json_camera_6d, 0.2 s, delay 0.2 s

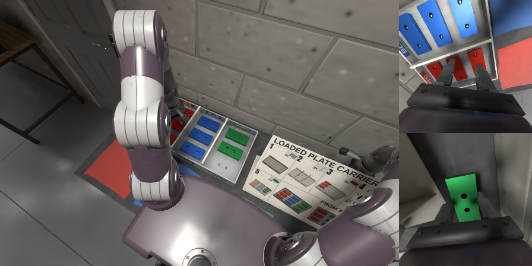R 632 193 787, 0 50 86, 60 -69 40, 54. L -111 -43 806, 0 50 87, -85 45 -26, 50. Base. Camera 819, 0 -51 -86
{"right": {"position": [0.632, 0.193, 0.787], "rotation": [-0.799, -0.520, 0.303, 0.602, -0.692, 0.400], "gripper": 0.054}, "left": {"position": [-0.111, -0.043, 0.806], "rotation": [0.519, 0.739, -0.429, -0.855, 0.451, -0.256], "gripper": 0.050}, "base": [0.000, 0.000, 0.000]}

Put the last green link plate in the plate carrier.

{"right": {"position": [0.612, 0.158, 0.747], "rotation": [-0.809, -0.507, 0.296, 0.587, -0.701, 0.405], "gripper": 0.044}, "left": {"position": [-0.111, -0.043, 0.806], "rotation": [0.519, 0.739, -0.430, -0.855, 0.452, -0.256], "gripper": 0.050}, "base": [0.000, 0.000, 0.000]}
